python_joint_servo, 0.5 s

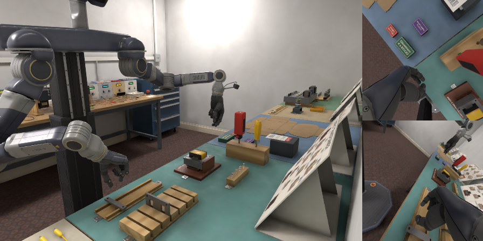R joints 90 32 -112 115 63 -78 -58, 293 -89 68, 0 5 -100, 0 100 5, 15, tips 15 26 124, 15 68 126, 7 43 74, -10 40 66, -21 39 59. L joints 95 71 -78 73 81 -100 67, 335 509 162, 0 -77 -64, 0 -64 77, 9, tips 18 -56 117, 21 -80 126, 4 -80 125, -9 -33 67, -20 -34 62. Torso joints 630. Base. Camera 934 -541 479, -59 77 -25, 79 61 -2
right.servo_j([1.564, 0.559, -1.959, 2.006, 1.105, -1.370, -1.018])
right.gripper.move(0.015)
right.move_thumb(0.015, 0.026, 0.124)
right.move_index(0.015, 0.068, 0.126)
right.move_middle(0.007, 0.043, 0.074)
right.move_ring(-0.010, 0.040, 0.066)
right.move_little(-0.021, 0.039, 0.059)
left.servo_j([1.652, 1.239, -1.369, 1.283, 1.408, -1.747, 1.177])
left.gripper.move(0.009)
left.move_thumb(0.018, -0.056, 0.117)
left.move_index(0.021, -0.080, 0.126)
left.move_middle(0.004, -0.080, 0.125)
left.move_ring(-0.009, -0.033, 0.067)
left.move_little(-0.020, -0.034, 0.062)
torso.move(0.630)
base.move(0.000, 0.000, 0.000)

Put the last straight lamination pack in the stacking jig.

right.servo_j([1.630, 0.691, -2.051, 1.896, 1.233, -1.234, -1.189])
right.move_thumb(0.015, 0.027, 0.124)
right.move_index(0.015, 0.067, 0.125)
right.move_middle(0.007, 0.044, 0.073)
right.move_ring(-0.010, 0.041, 0.065)
right.move_little(-0.022, 0.039, 0.058)
left.servo_j([1.651, 1.237, -1.370, 1.280, 1.407, -1.746, 1.175])
left.move_thumb(0.018, -0.055, 0.117)
left.move_index(0.020, -0.081, 0.126)
left.move_ring(-0.010, -0.033, 0.067)
left.move_little(-0.018, -0.034, 0.062)
